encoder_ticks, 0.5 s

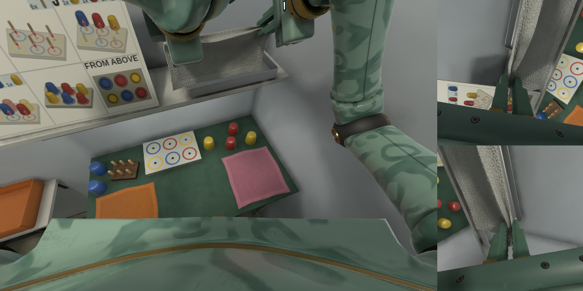R joints 61 15 -28 119 87 -141 -6, 509 -102 584, 74 27 -62, 58 21 79, 8. L joints 121 19 -97 120 116 -130 71, 442 85 585, 75 26 -61, -58 -19 -79, 8. Torso joints 523. Base. Head 0 58. Camera 90 0 747, 53 0 -85, 0 -100 0
2738,2214,1728,3404,3042,446,1976,8,3424,2269,949,3418,3368,572,2856,8,523,0,0,2048,2048,2708

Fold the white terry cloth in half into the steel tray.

2737,2215,1729,3407,3042,445,1977,8,3425,2269,947,3419,3367,572,2860,8,523,0,0,2048,2048,2708
